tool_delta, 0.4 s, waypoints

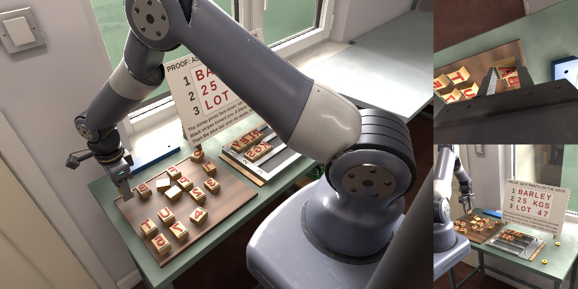R -298 558 520, 0 100 0, -61 0 79, 39. Base. Camera 621, -5 63 78, 100 8 0

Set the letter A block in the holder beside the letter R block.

R351490475500500499490 B500500500
